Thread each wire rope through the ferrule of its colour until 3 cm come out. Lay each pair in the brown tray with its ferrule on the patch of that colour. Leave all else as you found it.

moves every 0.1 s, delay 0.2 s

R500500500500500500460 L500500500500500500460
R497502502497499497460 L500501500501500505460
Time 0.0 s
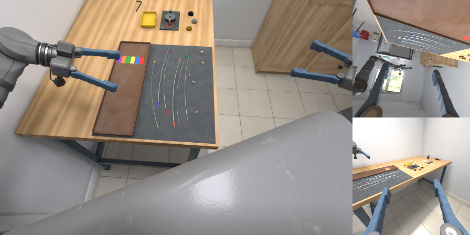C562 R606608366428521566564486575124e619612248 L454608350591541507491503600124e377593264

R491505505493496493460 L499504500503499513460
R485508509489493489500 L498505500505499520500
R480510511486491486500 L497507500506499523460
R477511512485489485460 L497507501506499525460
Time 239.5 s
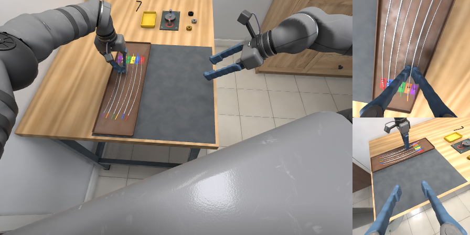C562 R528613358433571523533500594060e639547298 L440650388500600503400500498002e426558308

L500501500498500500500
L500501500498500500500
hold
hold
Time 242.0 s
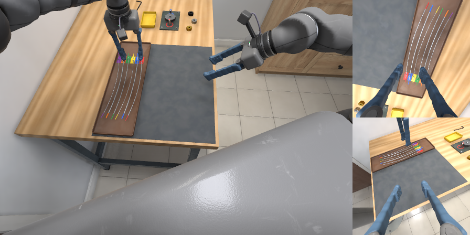C562 R528613358433571523533500594060e639547298 L462622381499600500400499498050e429535308

hold
hold
hold
hold
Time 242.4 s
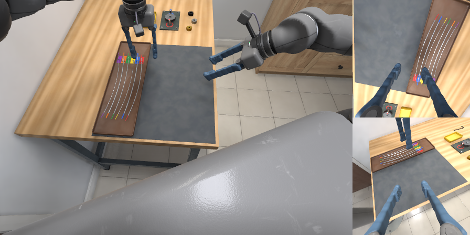C562 R528613358433571523533500594060e639547298 L472618378499600499400499498060e432533308

hold
hold
hold
hold
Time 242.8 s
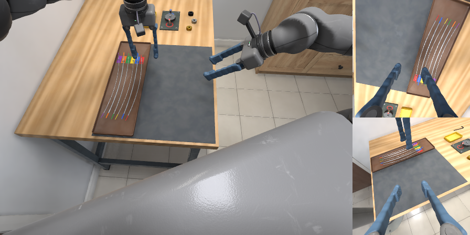C562 R528613358433571523533500594060e639547298 L472618378500600499400500498060e432533308

hold
hold
hold
hold
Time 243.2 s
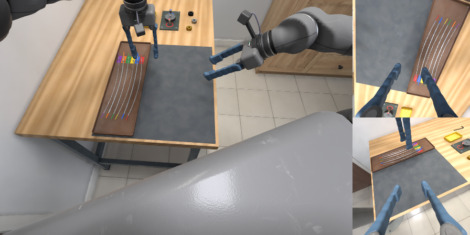C562 R528613358433571523533500594060e639547298 L472618378500600499400500498060e432533308

done
